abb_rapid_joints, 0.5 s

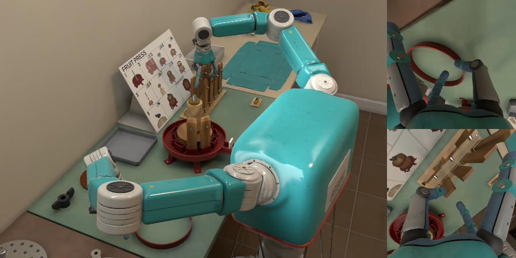R joints 113 62 -97 85 105 -92 -148, 535 -304 965, 4 -20 -98, -98 -18 0, 32, tips 0 -22 123, 96 0 109, 0 23 123, -96 0 109. L joints 95 87 -99 112 -61 77 68, 369 352 833, -29 -18 -94, 79 52 -34, 20, tips 0 17 123, 96 0 108, 0 -16 123, -93 0 111. Torso joints 316. Base. Camera -257 950 1760, 45 -67 -59, -83 -56 0
T_ROB_R: MoveAbsJ [113.2,61.7,-96.8,85.3,105.0,-91.9,-147.8], vmax, fine, tool0;
T_ROB_R: g_MoveTo 31.6;
T_ROB_R: Set_thumb [0.0,-22.1,122.8];
T_ROB_R: Set_index [95.9,0.0,108.7];
T_ROB_R: Set_middle [0.0,22.9,122.6];
T_ROB_R: Set_ring [-95.7,0.0,109.1];
T_ROB_L: MoveAbsJ [94.8,86.9,-99.3,111.5,-60.9,76.7,67.9], vmax, fine, tool0;
T_ROB_L: g_MoveTo 19.8;
T_ROB_L: Set_thumb [0.0,16.9,123.1];
T_ROB_L: Set_index [96.3,0.0,108.3];
T_ROB_L: Set_middle [0.0,-16.3,123.0];
T_ROB_L: Set_ring [-93.0,0.0,111.4];
Set_torso [316.0];
Set_base [0.0,0.0,0.0];

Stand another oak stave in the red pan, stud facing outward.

T_ROB_R: MoveAbsJ [109.7,61.6,-97.0,88.0,102.7,-88.4,-145.5], vmax, fine, tool0;
T_ROB_R: g_MoveTo 17.0;
T_ROB_R: Set_thumb [0.0,-14.2,122.9];
T_ROB_R: Set_index [95.6,0.0,108.8];
T_ROB_R: Set_middle [0.0,15.5,122.6];
T_ROB_R: Set_ring [-96.3,0.0,108.8];
T_ROB_L: MoveAbsJ [94.7,87.0,-99.3,111.5,-60.9,76.7,67.8], vmax, fine, tool0;
T_ROB_L: g_MoveTo 19.6;
T_ROB_L: Set_thumb [0.0,16.5,122.7];
T_ROB_L: Set_index [96.7,0.0,108.1];
T_ROB_L: Set_middle [0.0,-16.7,123.1];
T_ROB_L: Set_ring [-96.6,0.0,107.9];
